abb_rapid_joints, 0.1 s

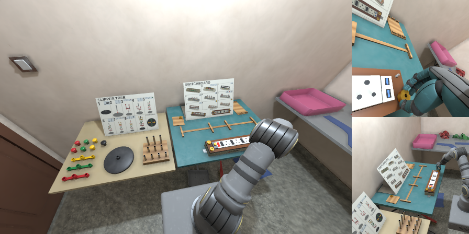R joints 53 37 -9 93 40 17 -43, 358 -456 70, 1 0 -100, 64 -77 0, 16, tips 11 24 104, 21 53 106, 5 53 105. Torso joints 519. Base. Head -10 44. Camera 21 144 695, 71 -12 -69, -17 -98 0
MoveAbsJ [52.9,36.7,-9.3,93.5,40.1,17.0,-43.5], vmax, fine, tool0;
g_MoveTo 16.3;
Set_thumb [11.2,24.0,104.0];
Set_index [20.8,52.8,105.6];
Set_middle [4.6,53.1,105.3];
Set_torso [518.9];
Set_base [0.0,0.0,0.0];
Set_head [-9.9,43.9];

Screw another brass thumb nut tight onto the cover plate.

MoveAbsJ [48.0,36.6,-14.1,94.4,39.1,15.8,-36.5], vmax, fine, tool0;
g_MoveTo 1.3;
Set_thumb [13.2,34.0,101.0];
Set_index [19.2,45.6,103.3];
Set_middle [4.6,46.1,102.3];
Set_base [-0.1,0.2,0.0];
